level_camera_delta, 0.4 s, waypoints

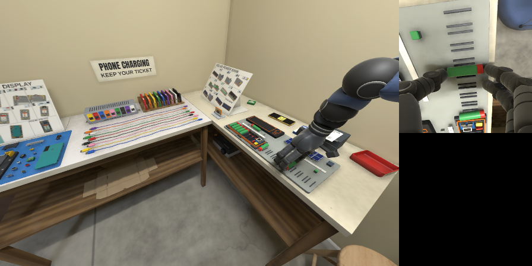R 377 439 382, -8 99 11, -94 -3 -33, 64, tips 0 -44 177, 15 43 178, -15 42 178. Camera 475, 0 60 80, 100 1 0

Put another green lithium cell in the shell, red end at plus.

R500500500501501501491t500507499i500494499m500494499
